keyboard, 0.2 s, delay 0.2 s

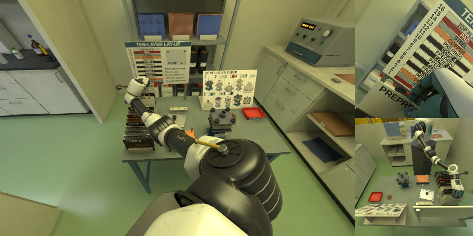R -238 482 752, -3 88 47, -5 -48 88, 7, tips 15 36 124, 21 58 126, 4 58 125, -12 58 122, -28 60 109. Base. Head -52 46. Camera 706, 0 72 69, 100 0 0

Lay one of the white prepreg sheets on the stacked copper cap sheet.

> x7 thumb 0 4 1 index 0 -6 0 middle 0 -5 0 ring 0 -5 0 little 0 -5 0
